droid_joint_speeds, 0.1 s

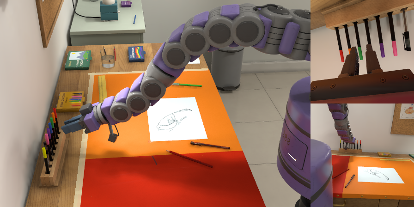R joints 17 27 1 17 -2 -11 1, 817 -261 877, 85 -28 -44, 31 95 0, 20. Torso joints 142. Base. Camera 719 873 1651, -14 -84 -53, -99 17 0

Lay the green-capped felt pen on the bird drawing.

[0.08, 0.01, -0.01, -0.03, -0.10, 0.03, 0.07, 0.79, 0.000, 0.000, 0.000, 0.00]
